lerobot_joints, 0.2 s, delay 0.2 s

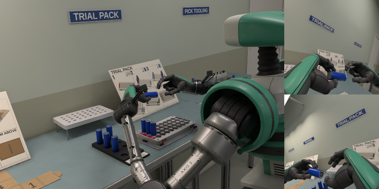R joints 32 37 -26 126 53 -25 49, 507 0 220, 20 94 -28, 82 -1 57, 34, tips 15 22 124, 24 72 125, 6 71 125, -10 40 66, -21 39 60. L joints 25 47 -7 120 99 -35 16, 509 106 217, 10 -93 -35, -85 10 -51, 19, tips 15 -30 124, 24 -64 125, 6 -64 125, -10 -42 56, -22 -41 51. Torso joints 208. Base. Camera -276 846 529, 71 -65 -27, -69 -72 -6
{"right_j1.pos": 32.4, "right_j2.pos": 36.7, "right_j3.pos": -25.7, "right_j4.pos": 125.6, "right_j5.pos": 53.4, "right_j6.pos": -24.5, "right_j7.pos": 48.8, "right_grip.pos": 36, "right_thumb_x.pos": 15.2, "right_thumb_y.pos": 22.2, "right_thumb_z.pos": 123.9, "right_index_x.pos": 24.1, "right_index_y.pos": 71.8, "right_index_z.pos": 125.1, "right_middle_x.pos": 5.7, "right_middle_y.pos": 71.4, "right_middle_z.pos": 125.3, "right_ring_x.pos": -10.2, "right_ring_y.pos": 40.0, "right_ring_z.pos": 65.8, "right_little_x.pos": -21.1, "right_little_y.pos": 38.9, "right_little_z.pos": 59.5, "left_j1.pos": 25.3, "left_j2.pos": 46.6, "left_j3.pos": -7.5, "left_j4.pos": 120.3, "left_j5.pos": 99.2, "left_j6.pos": -35.2, "left_j7.pos": 15.6, "left_grip.pos": 20, "left_thumb_x.pos": 15.1, "left_thumb_y.pos": -30.5, "left_thumb_z.pos": 123.7, "left_index_x.pos": 23.9, "left_index_y.pos": -64.4, "left_index_z.pos": 125.3, "left_middle_x.pos": 6.0, "left_middle_y.pos": -64.3, "left_middle_z.pos": 124.5, "left_ring_x.pos": -10.4, "left_ring_y.pos": -42.0, "left_ring_z.pos": 56.5, "left_little_x.pos": -21.8, "left_little_y.pos": -40.9, "left_little_z.pos": 51.3, "t1.pos": 208.1, "forward.pos": 0.0, "left.pos": 0.0, "turn_left.pos": 0.0}

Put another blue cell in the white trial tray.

{"right_j1.pos": 32.5, "right_j2.pos": 36.7, "right_j3.pos": -25.8, "right_j4.pos": 125.5, "right_j5.pos": 53.5, "right_j6.pos": -24.5, "right_j7.pos": 48.6, "right_grip.pos": 36, "right_thumb_x.pos": 15.3, "right_thumb_y.pos": 22.1, "right_thumb_z.pos": 124.0, "right_index_x.pos": 24.0, "right_index_y.pos": 71.1, "right_index_z.pos": 125.0, "right_middle_x.pos": 5.7, "right_middle_y.pos": 70.7, "right_middle_z.pos": 125.2, "right_ring_x.pos": -10.3, "right_ring_y.pos": 40.0, "right_ring_z.pos": 65.8, "right_little_x.pos": -21.5, "right_little_y.pos": 38.9, "right_little_z.pos": 59.5, "left_j1.pos": 23.8, "left_j2.pos": 44.9, "left_j3.pos": -9.6, "left_j4.pos": 122.2, "left_j5.pos": 94.5, "left_j6.pos": -28.3, "left_j7.pos": 23.6, "left_grip.pos": 4, "left_thumb_x.pos": 17.1, "left_thumb_y.pos": -46.6, "left_thumb_z.pos": 118.6, "left_index_x.pos": 22.3, "left_index_y.pos": -54.7, "left_index_z.pos": 122.3, "left_middle_x.pos": 5.8, "left_middle_y.pos": -56.7, "left_middle_z.pos": 121.6, "left_ring_x.pos": -10.6, "left_ring_y.pos": -42.2, "left_ring_z.pos": 56.2, "left_little_x.pos": -21.3, "left_little_y.pos": -40.9, "left_little_z.pos": 51.2, "t1.pos": 208.2, "forward.pos": -0.2, "left.pos": 0.0, "turn_left.pos": 0.0}
